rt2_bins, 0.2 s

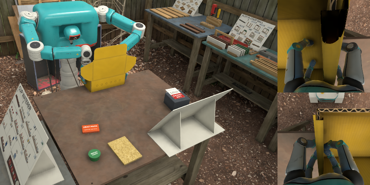R 459 -37 801, 1 0 -100, 70 71 1, 13, tips 0 -19 119, 7 0 113, 0 7 114, -20 0 119. L 466 201 775, 1 -2 -100, -69 72 -2, 71, tips 0 42 123, 43 0 123, 0 -42 123, -42 0 123. Base. Camera 1822 -606 1706, -67 50 -55, 54 84 9

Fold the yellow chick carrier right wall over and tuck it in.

0 127 128 118 128 128 128 255 128 123 131 134 128 132 128 134 132 122 128 133 128 128 128 128 128 128 111 128 128 128 128 128 128 128 128 128 128 128 128 128 128 128
